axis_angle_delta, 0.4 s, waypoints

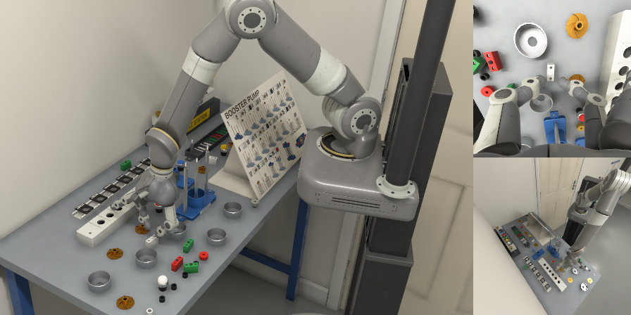R 534 141 920, 12 5 -99, 89 -45 8, 20, tips 0 -23 176, 30 124 157, 0 20 178, -30 124 157. Base. Camera 140 1292 1903, 13 -84 -53, -98 -19 6

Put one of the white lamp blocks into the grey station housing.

position: 0.0 -0.1 -2.6; rotation: 0.39 0.35 -0.85 0.1; gripper: 2.0; thumb: 0.0 0.0 0.0; index: 0.0 0.1 -0.1; middle: 0.0 0.0 0.0; ring: 0.0 0.1 -0.1
base: 0.0 0.0 0.0
